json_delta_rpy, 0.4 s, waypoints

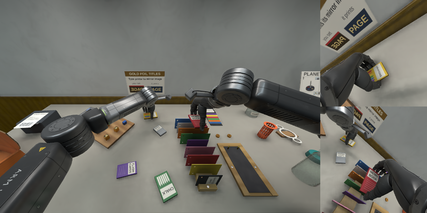R 528 -164 142, 0 0 -100, 100 9 0, 81, tips 14 -5 125, 21 91 126, 4 91 125, -12 87 122, -27 87 110. L 721 51 15, 1 0 -100, -99 -16 -1, 49, tips 15 -14 124, 21 -78 125, 4 -78 125, -12 -77 122, -27 -76 109. Base. Camera 181 -2 447, 82 -1 -57, -1 -100 0

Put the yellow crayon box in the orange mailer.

{"right": {"position": {"x": 0.5, "y": -0.1, "z": -0.1}, "grip": 0.69, "thumb": {"thumb_x": -0.2, "thumb_y": 7.8, "thumb_z": 1.5}, "index": {"index_x": -0.5, "index_y": -6.0, "index_z": -0.3}, "middle": {"middle_x": 0.0, "middle_y": -1.7, "middle_z": -0.5}, "ring": {"ring_x": 0.0, "ring_y": -0.2, "ring_z": 0.0}}, "left": {"position": {"x": -1.3, "y": 0.2, "z": 14.1}, "rotation": {"roll": 0.1, "pitch": -0.1, "yaw": 0.1}, "grip": 0.35, "thumb": {"thumb_x": 0.2, "thumb_y": -11.6, "thumb_z": -1.0}, "index": {"index_x": 0.0, "index_y": 6.7, "index_z": -0.8}, "middle": {"middle_x": 0.0, "middle_y": 4.4, "middle_z": -0.8}, "ring": {"ring_x": 0.1, "ring_y": 0.9, "ring_z": -0.2}, "little": {"little_x": 0.0, "little_y": 1.9, "little_z": 0.0}}, "base": {"forward": 0.0, "left": -0.1, "turn_left": 0.0}}
